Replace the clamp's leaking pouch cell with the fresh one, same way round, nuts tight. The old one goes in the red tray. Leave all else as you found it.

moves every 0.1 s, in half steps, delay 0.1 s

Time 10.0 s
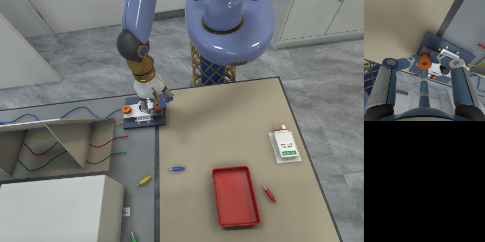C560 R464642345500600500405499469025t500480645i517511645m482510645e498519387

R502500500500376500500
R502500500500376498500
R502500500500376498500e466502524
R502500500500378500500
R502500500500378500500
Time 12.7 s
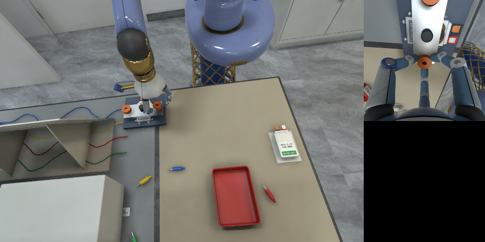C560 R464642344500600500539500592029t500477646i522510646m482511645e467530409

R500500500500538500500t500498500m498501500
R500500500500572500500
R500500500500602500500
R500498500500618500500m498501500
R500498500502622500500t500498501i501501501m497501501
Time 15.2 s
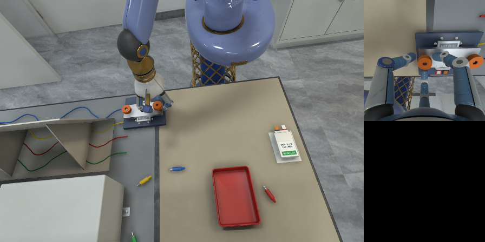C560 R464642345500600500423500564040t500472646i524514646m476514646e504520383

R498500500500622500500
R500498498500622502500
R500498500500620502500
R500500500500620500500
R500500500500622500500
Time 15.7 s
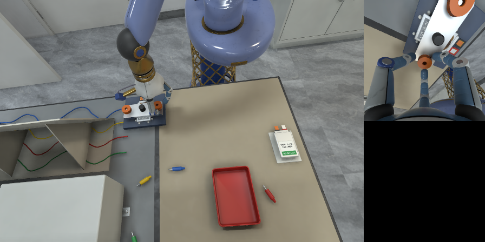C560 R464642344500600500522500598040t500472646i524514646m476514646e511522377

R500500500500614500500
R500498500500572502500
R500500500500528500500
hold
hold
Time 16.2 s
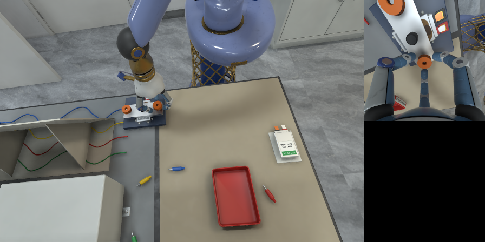C560 R464642344500600500577500563040t500472646i524514646m476514646e516524374

Rt500502500i498499500m502499500
R500500500502498500500t500508500i493496500m507496500e509504493
Rt500502500i498499500m502499500e513506491
R500500500500496500500t500508497i489494495m511493495
R500500500500490500500t500503500i497498500m503498500
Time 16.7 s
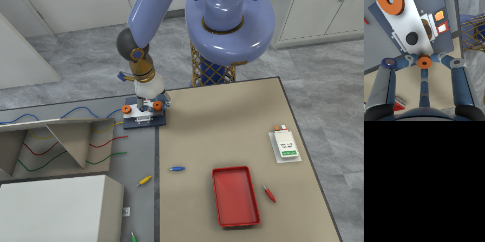C560 R464642344500600500576500565030t500477646i520511646m481511646e517525373

R500498500500476500500i501501501
R500498500500440500500t500504499i493496497m506497498
R500500502500402500500t500512494i482489490m517491491
R500500500500380500500t500519489i474484483m525487484
R500500500500376500500t500518490i476485485m524488485
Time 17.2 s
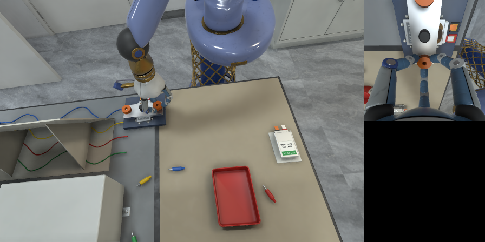C560 R464642345500600500523500597025t500479645i518511645m482509645e512523376

R500498500500376500500i477485485
R500498500500378498500
R500500500500378498500t500517492
R500500500500376500500
R500498500500376500500
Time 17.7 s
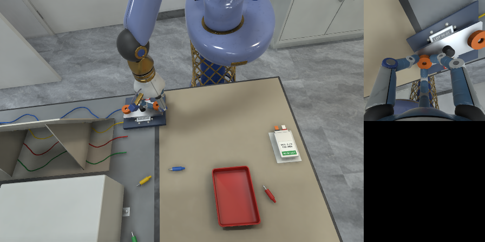C560 R464642345500600500423499563025t500480645i518511645m483510645e505520382

R500500500500378498500
R500500500500378498500
R500500500500376498500
R500500500500376498500
R500500500500376498500i478484485m524489485
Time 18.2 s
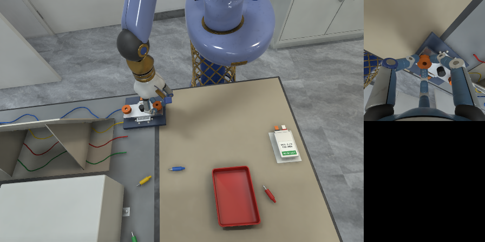C560 R464642345500600500409500458025t500480645i518511645m482509645e498519387

R502500500500378500500
R502500500500378500500
R502500500500376498500
R502500500500376498500
R502500500500378500500
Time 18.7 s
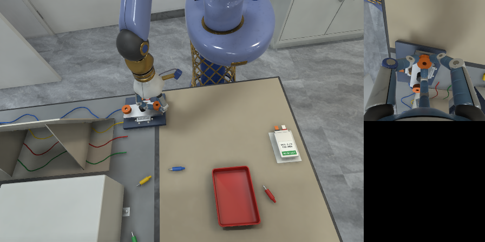C560 R464642344500600500497500400025t500479645i518510645m483510645e491519392

R502500500500378500500
R502502502500376498500
R502502502500376498500e462508525
R502500502500378500500i478485486m524490486
R502502502500378500500
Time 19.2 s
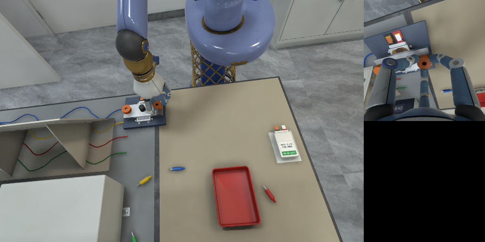C560 R464642344500600500593500463025t500479645i518510645m483510645e483521398

R502502502500376500500
R502502502500376500500
R502502502500376500500
R502502502500378498500e456524529
R500502502500378498500
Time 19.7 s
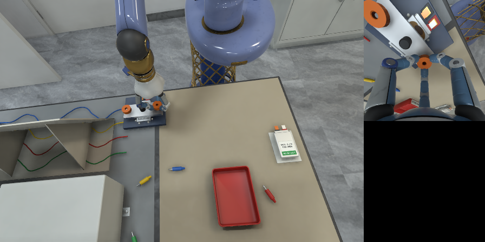C560 R464642344500600500574500567024t500479645i518509645m483510645e474525404

R500502502500386500500
R500502502500426500500
hold
hold
R500502500500500500500
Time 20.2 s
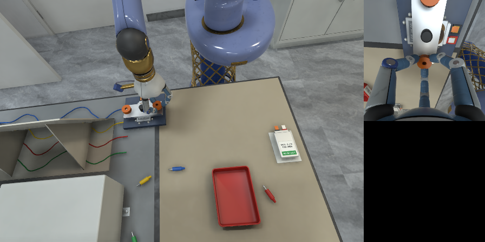C560 R464642345500600500538500592024t500479645i518510645m484510645e469528407

Rt500513493i482489490m518492490
Rt500505498i494496497m506497497
Rt500499500i501500500m499500500
R500502500500504500500t500499500i501500500m499501500
R500502502500508500500t500498500i501500500m499501500
R500502502500520500500t500498500i501501500m499501500
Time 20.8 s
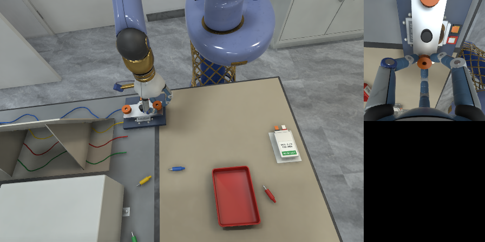C560 R464642345500600500541500591030t500476646i521510646m481511645e469528407

R500502500500538500500t500497500i502502500m498501500
R500500500500572500500i502501500m498501500
R500498500500602500500i502501500m497501500
R500498500500618500500i502501500
R500498500500622500500t500499501i502502501m497501501e528486480
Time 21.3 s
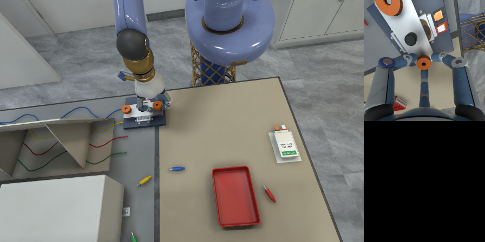C560 R464642345500600500589500545035t500474646i523512646m478513645e475524403

R500500498500622500500t500498501
R500500500500622500500m498501501
R500498500500622500500
R500498500502622500500t500499500
R500500500502620500500
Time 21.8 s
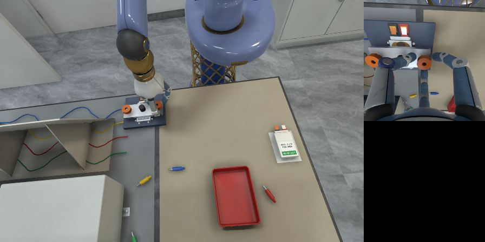C560 R464642345500600500580500440039t500472646i524514647m476514646e483521398

R500500498500620500500
R500498500500622500500
R500498500500622500500
R500498500500622500500
R500500500500620500500
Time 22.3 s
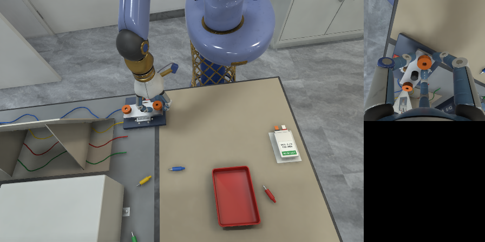C560 R464642344500600500483500402040t500472646i524514647m476514646e491519392

R500500500500620500500
R500500500500622500500
R500498500500622500500e523500484
R500498500500620500500
R500500500500620500500
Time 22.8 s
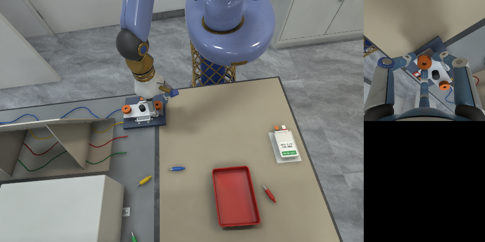C560 R464642344500600500404500470040t500472646i524514647m476514646e498519387

R502500500502622500500
R500500500502622500500
R500498500500622502500
R500498500500622502500
R500500500500622502500e525506482
